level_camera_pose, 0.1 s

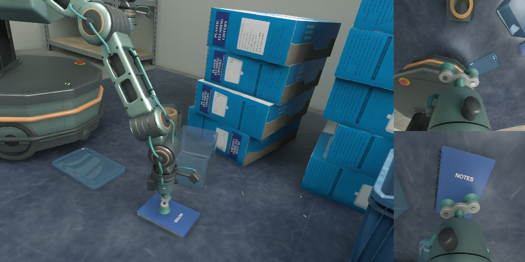R -30 546 601, 6 100 7, 2 7 -100, 40. L -250 202 1075, 0 100 0, 23 0 -97, 40. Camera 591, 5 45 89, 99 -11 0
R492636400506600507502507400040 L438550519500600500523500403040

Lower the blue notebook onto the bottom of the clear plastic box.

R493639400507600507502507400040
